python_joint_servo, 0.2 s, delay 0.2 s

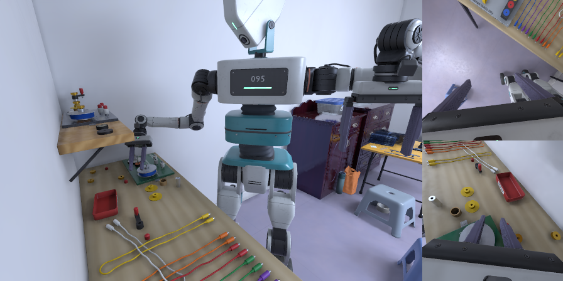R joints -41 18 73 97 83 -87 105, 158 -575 75, 62 18 -77, 28 -96 0, 44. L joints 99 72 -79 123 -76 105 -127, 349 311 318, 0 0 -100, 0 -100 0, 128. Torso joints 389. Base. Camera 935 51 515, -91 -27 -32, -28 96 -3
right.servo_j([-0.714, 0.312, 1.277, 1.693, 1.453, -1.524, 1.824])
right.gripper.move(0.044)
left.servo_j([1.731, 1.262, -1.375, 2.154, -1.333, 1.831, -2.213])
left.gripper.move(0.128)
torso.move(0.389)
base.move(0.000, 0.000, 0.000)

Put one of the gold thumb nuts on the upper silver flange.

right.servo_j([-0.632, 0.544, 1.203, 1.375, 1.386, -1.494, 1.759])
right.gripper.move(0.046)
